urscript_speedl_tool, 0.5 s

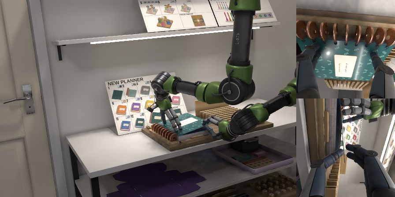R 228 433 1386, -57 -2 82, -14 -98 -11, 5, tips 0 -13 144, 12 9 146, -12 9 145. L 71 439 1457, 25 96 9, -38 1 93, 126, tips 0 72 146, 12 -72 146, -12 -71 146. Base. Camera 1295, -2 21 98, 100 8 0

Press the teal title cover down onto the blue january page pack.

speedl(in_tool([0.006, -0.017, -0.009, 0.00, 0.00, 0.00]), a=5) # right
rq_move(248) # right
set_thumb([0.000, 0.002, 0.001]) # right
set_index([0.000, 0.000, 0.000]) # right
set_middle([0.000, 0.000, 0.000]) # right
speedl(in_tool([0.000, 0.000, 0.002, 0.02, 0.01, -0.01]), a=5) # left
rq_move(2) # left
set_thumb([0.000, 0.000, 0.000]) # left
set_index([0.000, 0.002, 0.000]) # left
set_middle([0.000, 0.000, 0.000]) # left
set_base([0.000, 0.000, 0.000])
